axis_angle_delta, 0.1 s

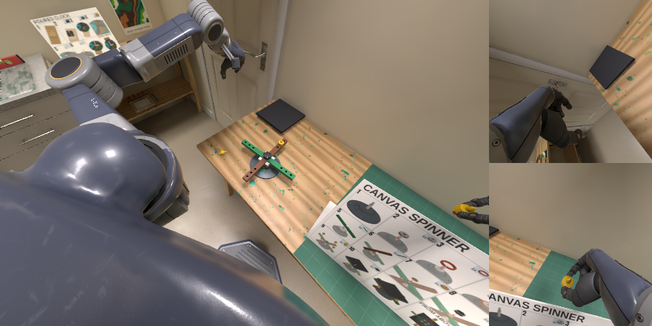R 464 -318 312, 11 36 -93, 95 -30 0, 11, tips 15 28 124, 15 62 126, 7 45 63, -10 43 56, -22 42 51. L 583 438 335, 12 40 -91, -96 27 -1, 30, tips 15 -16 124, 15 -77 125, 6 -44 74, -10 -40 66, -21 -39 60. Base. Head 34 57. Camera 91 39 677, 45 30 -84, 56 -83 0

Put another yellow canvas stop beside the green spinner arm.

right position: 0.2 5.3 0.7; rotation: 0.11 -0.14 0.98 2.5; gripper: 0.0; thumb: 0.2 2.0 -0.6; index: 0.3 -2.0 -0.7; middle: 0.0 0.0 0.0; ring: 0.0 0.0 0.0; little: 0.0 0.0 0.0
left position: 0.0 0.0 0.0; thumb: 0.0 0.0 0.0; index: 0.0 0.0 0.0; middle: 0.0 0.0 0.0; ring: 0.0 0.0 0.0; little: 0.0 0.0 0.0
base: 0.0 0.0 0.0
